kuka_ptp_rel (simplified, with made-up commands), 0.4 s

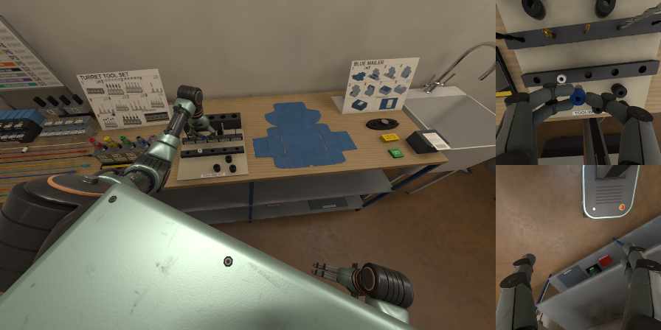R joints -36 10 135 8 -98 -82, 226 -258 47, 1 0 -100, 1 100 0, 126, tips 0 -75 146, 12 74 147, -12 74 147. L joints 27 30 76 28 -105 104, 533 454 128, 0 0 -100, 36 -93 0, 13, tips 0 17 129, 12 -13 131, -12 -13 131. Torso joints 869. Base. Head 24 57. Camera 117 30 737, 50 23 -84, 41 -91 0

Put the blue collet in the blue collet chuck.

R: PTP_REL {A1 0.07, A2 0.05, A3 -0.05, A4 0.06, A5 -0.03, A6 0.03}
L: PTP_REL {A1 -4.41, A2 14.04, A3 2.71, A4 14.08, A5 0.56, A6 -1.25}
L: GRIP(0.0)
